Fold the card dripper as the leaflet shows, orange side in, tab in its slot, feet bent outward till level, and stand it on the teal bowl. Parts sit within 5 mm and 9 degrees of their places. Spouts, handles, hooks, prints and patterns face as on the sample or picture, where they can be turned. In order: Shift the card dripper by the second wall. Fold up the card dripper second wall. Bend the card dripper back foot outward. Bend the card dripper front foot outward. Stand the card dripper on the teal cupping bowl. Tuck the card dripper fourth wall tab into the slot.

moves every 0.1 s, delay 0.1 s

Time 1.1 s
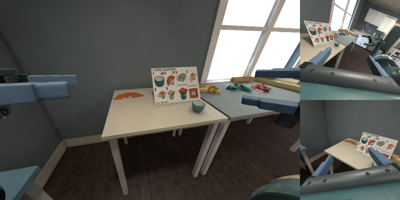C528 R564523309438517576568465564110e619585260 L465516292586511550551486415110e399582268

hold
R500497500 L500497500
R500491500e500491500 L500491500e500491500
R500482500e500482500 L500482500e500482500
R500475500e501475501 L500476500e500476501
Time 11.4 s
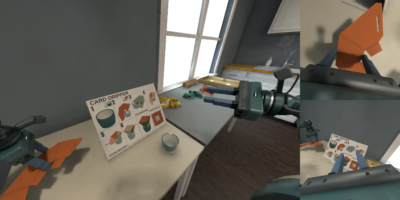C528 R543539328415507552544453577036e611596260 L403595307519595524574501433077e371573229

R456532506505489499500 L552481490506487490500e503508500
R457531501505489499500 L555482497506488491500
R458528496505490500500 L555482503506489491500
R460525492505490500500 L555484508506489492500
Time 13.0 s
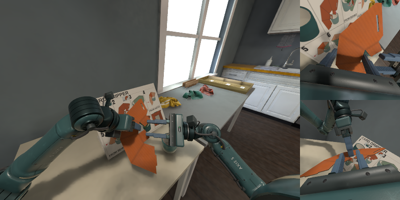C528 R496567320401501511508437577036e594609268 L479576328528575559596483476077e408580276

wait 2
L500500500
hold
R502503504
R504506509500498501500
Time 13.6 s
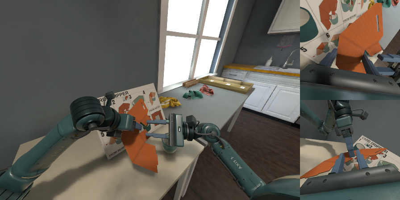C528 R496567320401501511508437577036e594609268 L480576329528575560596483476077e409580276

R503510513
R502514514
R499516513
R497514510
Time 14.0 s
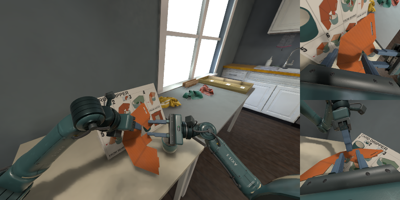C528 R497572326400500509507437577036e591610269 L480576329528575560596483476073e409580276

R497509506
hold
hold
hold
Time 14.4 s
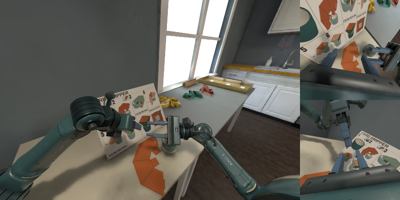C528 R497575327400500509507437577036e590611269 L480576329528575560596483476073e409580276

R510500499 L506513502493500503515
R519500498 L512527505486500507500e513491512
R525500498 L514534505482500509500e515485515
R524500498 L511535504482500509500e513482514
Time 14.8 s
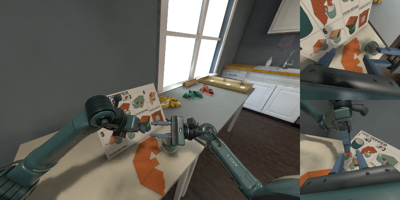C528 R502575327400500509507437577036e592610267 L483583330523584549597486478088e411579278

R523500498 L509536503482500508500e514484513
R524500498 L508537502482499508500
R524500499 L507538501482499509500
R524499498 L505539499482500509500e520493509
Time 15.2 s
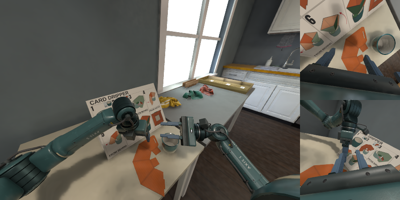C528 R512575326400500510507437577036e597609261 L487598331512596525598493481088e418573284

R523499498 L503538499483500508500e519493508
R520500498 L501534499485500507500
R513501499 L501523498490500504500
L500510499496500502500
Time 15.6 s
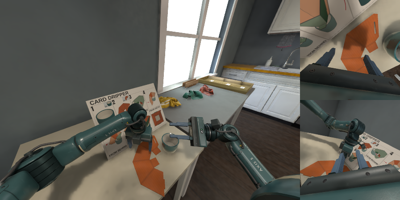C528 R521575325400500510507437577036e600607257 L488613331501600502598500482088e427572287

R501500500
L500500500500500500500
hold
hold
L506508499500502500500
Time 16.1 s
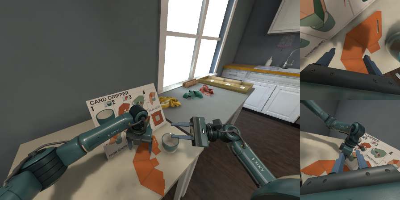C528 R522575325400500509507437577036e600607256 L488615330500600500598500482088e428572287

L511516498500504500500
L509518498
L503513499
L500508500
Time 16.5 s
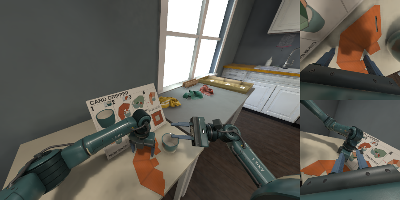C528 R521575325400500509507437577036e600607257 L491620330500600500598500479088e431574287

L500506500
L500505500
L500504500
hold
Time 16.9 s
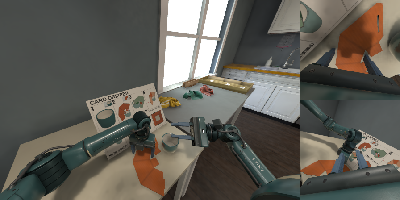C528 R522575325400500509507436577036e600607257 L491622330500600500598500478088e431576286

hold
L500504500500500501484
hold
hold
hold
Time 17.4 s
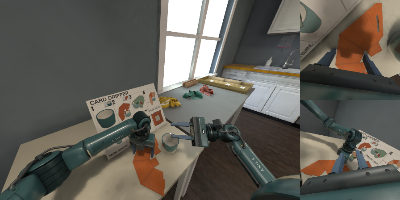C528 R521575325400500509507436577036e600607257 L491622330501600500598499478077e431576286

hold
hold
L499505500500500501493
L499505500500500501504
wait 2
R498499500 L497494498501500500500
R495498499 L496483496503500499500
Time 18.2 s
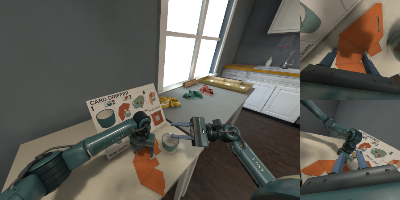C528 R521575325400500509507437577036e600607257 L491622330501600500598499478077e431575286

R488496497 L495465493508500496500
R483495496 L492454492512499494500
R478493495 L491448494516499492500
R477493495500501500500 L492449497517499492500e473492494
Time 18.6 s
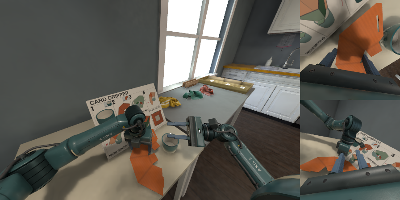C528 R516573324400500509507437577036e600607258 L488607327507599513598496479077e423573286

R476493495 L493451501517499491500
R477492495 L493456504517499491500
R476492495 L492461506517499491500
R477493495500501500500 L490466505517499492500
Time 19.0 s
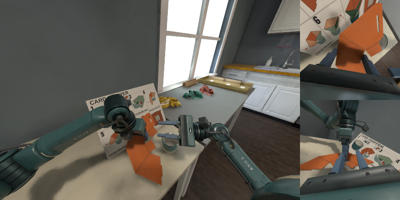C528 R505569321401500510508437577036e598608264 L485585328520589541597488478077e410568282

R477493495 L487471503517499492500
R479493495501501499500 L487477501516500492500
R486496497 L491486500511500494500
R495499499500500500500 L496494500
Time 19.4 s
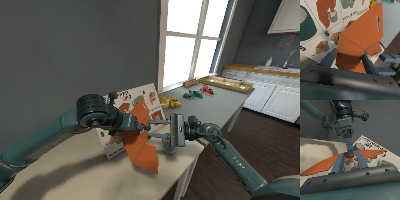C528 R497567320401501511508436577036e596607268 L480576329528577558596483476077e403569278

hold
R500500501
hold
hold
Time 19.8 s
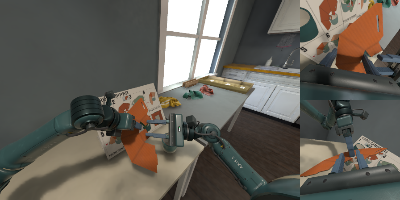C528 R496567320401501511508436577036e595607269 L480575328529575559596483476077e401569277

R502500504
R504499507499499500500
R504502508
R502507507
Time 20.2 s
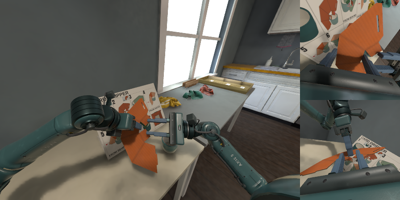C528 R497566322401501510508437577036e595607270 L480575328528575559596483476077e401569277

R500510508
R499512509
R498514511
R498514510
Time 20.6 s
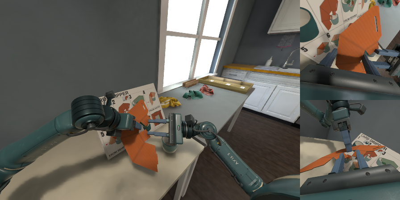C528 R497571325401501510507437577036e594608270 L479575329528576559596483476077e401569277

R498509507
hold
hold
hold
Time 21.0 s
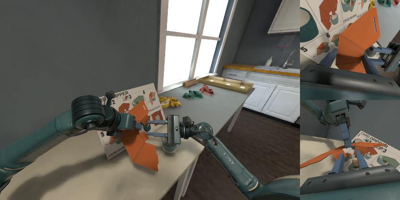C528 R497573327401500510508437577036e592609270 L480575329528576559596483476077e401569277

hold
R497503502500500500540
R493505504500500500540
R490504505500500500540
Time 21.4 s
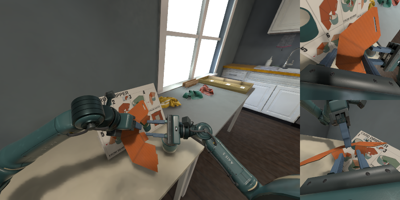C528 R496574328401500510508437577044e592609270 L480575329528576559596483476077e401569277

R489502503500500499540
R489500501500501500539
R489499500500501500500
R490497498
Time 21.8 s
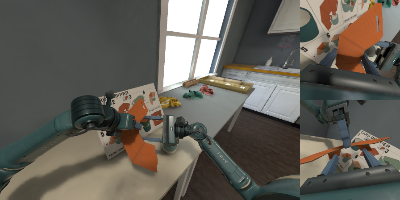C528 R492575329401500511508437577080e589610272 L479575329528576559596483476077e401569277

R491494497
R494493496
R496493495
hold
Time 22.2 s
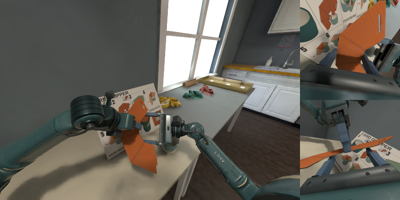C528 R489573328401501511508437577096e588610274 L480575328529575559595483476077e401569277

hold
hold
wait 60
R508507508495497499460 L498499500502503504500
R516512516489494498460 L496497500504507508500
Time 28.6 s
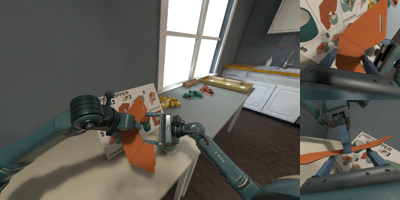C528 R488572327401501510507437578096e588609275 L480575328529575559595483475077e401569277

R516510520485493496460 L495495500505510512500
R510504519484492495460 L495494500505512513500
R506498517483492493462 L494493499505513514500
R505494516483492492500 L494493499505513514500
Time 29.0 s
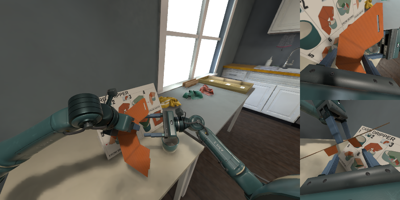C528 R494576335400508498494455589063e589604284 L477573328525576560592501460077e399564277

R506492513484493492500 L494493498506512514500
R507491511484493492500 L494493498506512514500
R507491508484494490500 L494494498505513514500
R505491505484495489500 L494494498505513514500
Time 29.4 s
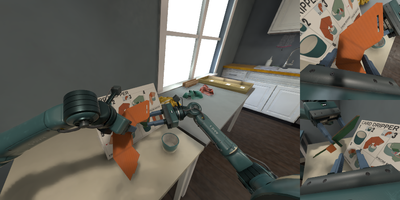C528 R496573340402517485482476595039e588598293 L475570328521575562582521447077e397560277

R504492502484496489500 L494495497506513513500
R502492500484496489500 L494495497506513514500
R500492498485497488500 L494495497505513514500
R498491497485498487500 L494495497505512514500
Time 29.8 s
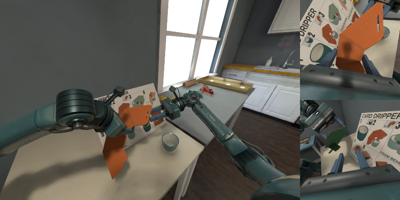C528 R498569341408527473473502596039e587589301 L473568326518574565565540436077e395555276

R497490496486499486500 L494496497505512513500
R495489495486500486500 L495496496505512513500
R494488495486501486500 L494496496505512513500
R493488494487502485500 L494497496505512513500
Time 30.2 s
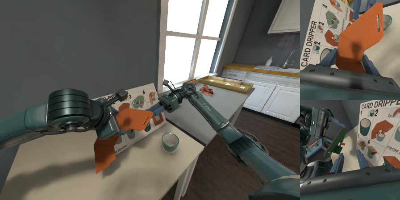C528 R496565339415539464473527592039e585581308 L470566325516572567543556429077e392551274

R492486494488504485500 L493497497505512513500
R492485493488504485500 L493497497505511512500
R494486492489504485500 L494497496505511512500
R495486490489505484500 L494498496505511512500
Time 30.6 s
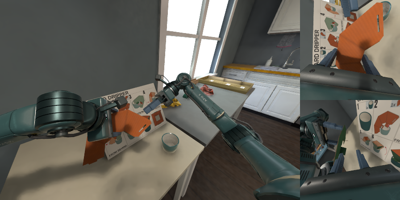C528 R493560336423550459485548586039e581573314 L468565324514570570519568429077e389548272

R495488487489506484500 L493498496505511512500
R492491482490506484500 L493498496505511512500
R482502474492505487500 L494498497504509510500
R473513468494504491500 L496499498503506507500
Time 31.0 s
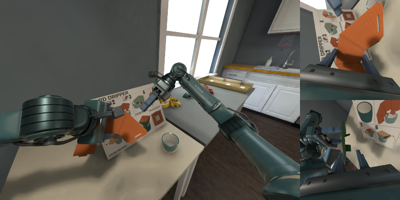C528 R491555331433560456505562578039e577565318 L465564322514567573495574433077e386546268

R472520471496503496500 L498500499501503504500
R476520478
R486513488 L500500500500501500500
R494505495500500500500
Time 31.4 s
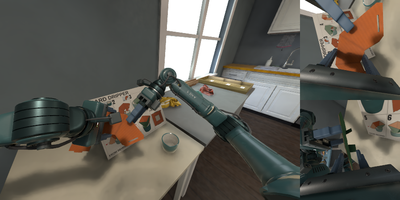C528 R480562319437563455514566574039e573568318 L464564321513566574486575435077e385545267

hold
R500500500
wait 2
R500499499500500500462
R499498497
